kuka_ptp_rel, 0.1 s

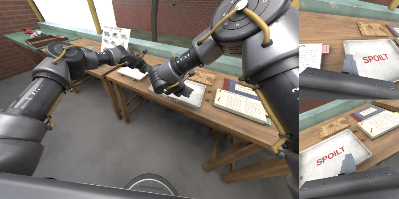R joints 122 -13 -137 102 -80 -4 58, 596 -164 120, 58 -56 -60, -69 -72 1, 0. L joints 100 14 -117 61 -19 10 -72, 803 49 120, 57 -56 -60, -70 -72 0, 0. Torso joints 624. Base. Head 6 46. Camera 131 8 501, 69 7 -72, 10 -99 0

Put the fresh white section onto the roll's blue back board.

R: PTP_REL {A1 0.04, A2 0.02, A3 0.03, A4 0.11, A5 -0.02, A6 -0.01, A7 0.09}
L: PTP_REL {A1 0.05, A2 0.04, A3 0.01, A4 0.15, A5 -0.02, A6 -0.09, A7 0.02}
L: GRIP(0.4)
SET_base({forward 1.9, left 0.0, turn_left 2.79})
